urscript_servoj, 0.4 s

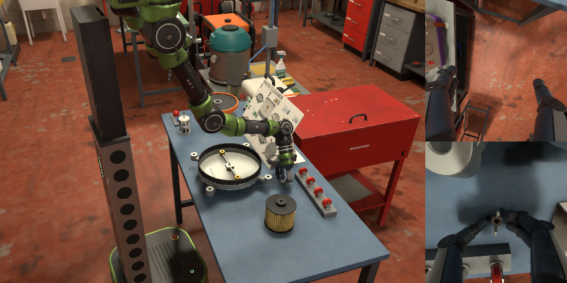R joints 5 17 57 -39 -81 -77, 539 -323 21, 0 3 -100, 16 99 3, 30, tips 0 -24 145, 12 23 146, -12 24 146. L joints 46 34 55 -27 -108 -46, 445 663 154, 12 11 -99, -99 -3 -12, 126, tips 0 75 145, 12 -74 147, -12 -74 147. Torso joints 838. Base. Camera -288 -1395 1099, 35 76 -55, 91 -42 -2
servoj([0.0860, 0.3025, 1.0025, -0.6741, -1.4071, -1.3465]) # right
rq_move(194) # right
set_thumb([0.000, -0.024, 0.145]) # right
set_index([0.012, 0.023, 0.146]) # right
set_middle([-0.012, 0.024, 0.146]) # right
servoj([0.8014, 0.5923, 0.9558, -0.4793, -1.8868, -0.8011]) # left
rq_move(0) # left
set_thumb([0.000, 0.075, 0.145]) # left
set_index([0.012, -0.074, 0.147]) # left
set_middle([-0.012, -0.074, 0.147]) # left
set_torso([0.838])
set_base([0.000, 0.000, 0.0000])

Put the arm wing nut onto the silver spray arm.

servoj([0.0845, 0.3025, 0.9958, -0.6759, -1.3961, -1.3413]) # right
rq_move(207) # right
set_thumb([0.000, -0.020, 0.146]) # right
set_index([0.012, 0.020, 0.147]) # right
set_middle([-0.012, 0.020, 0.146]) # right
set_base([0.000, 0.000, -0.0001])
